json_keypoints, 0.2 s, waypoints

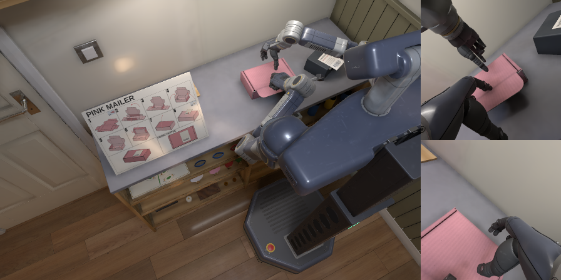R 579 -89 936, -17 -1 -99, 98 6 -17, 73, tips 15 3 125, 24 91 126, 6 90 126, -10 40 67, -22 39 60. L 433 -59 912, 11 -1 -99, -99 6 -11, 96, tips 15 12 123, 23 -98 127, 6 -106 125, -10 -40 66, -22 -39 60. Base. Camera -185 518 1961, 44 -17 -88, -42 -91 -4
{"right": {"points": [598.6, -87.1, 1054.6, 533.0, -91.5, 944.0, 624.3, -86.2, 928.6], "thumb": [14.9, 2.9, 124.7], "index": [23.6, 90.7, 125.5], "middle": [6.3, 90.5, 125.6], "ring": [-9.7, 40.1, 66.6], "little": [-21.5, 38.9, 60.0]}, "left": {"points": [420.1, -58.4, 1031.7, 375.2, -55.8, 906.3, 490.3, -62.4, 918.5], "thumb": [15.2, 12.4, 122.8], "index": [23.1, -98.3, 126.6], "middle": [6.1, -105.8, 124.9], "ring": [-10.0, -39.8, 65.7], "little": [-21.6, -39.1, 59.9]}, "base": [0.0, 0.0, 0.000]}

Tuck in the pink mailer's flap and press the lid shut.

{"right": {"points": [595.9, -72.9, 1036.1, 531.0, -76.3, 925.0, 622.6, -72.5, 910.3], "thumb": [15.0, 2.5, 124.7], "index": [23.6, 90.6, 124.8], "middle": [6.7, 90.7, 126.0], "ring": [-9.7, 40.1, 66.7], "little": [-21.4, 39.0, 60.1]}, "left": {"points": [420.4, -58.3, 1031.5, 375.2, -55.7, 906.1, 490.4, -62.2, 918.1], "thumb": [15.3, 12.6, 122.5], "index": [23.1, -97.8, 126.9], "middle": [6.1, -106.0, 124.9], "little": [-21.4, -39.1, 60.0]}, "base": [0.1, 0.2, 0.000]}
